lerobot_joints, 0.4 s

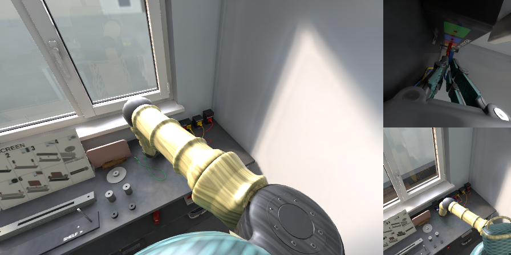R joints 90 3 -10 72 -87 -78 73, 760 -576 49, -4 -100 -5, -2 -5 100, 8. Torso joints 749. Camera 110 -59 846, 54 -53 -66, -70 -72 0
{"j1.pos": 89.9, "j2.pos": 3.5, "j3.pos": -9.7, "j4.pos": 71.7, "j5.pos": -87.3, "j6.pos": -77.6, "j7.pos": 72.5, "grip.pos": 7, "t1.pos": 749.1}

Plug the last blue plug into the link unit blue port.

{"j1.pos": 88.1, "j2.pos": 4.0, "j3.pos": -9.6, "j4.pos": 68.1, "j5.pos": -87.5, "j6.pos": -79.1, "j7.pos": 68.7, "grip.pos": 0, "t1.pos": 748.4}
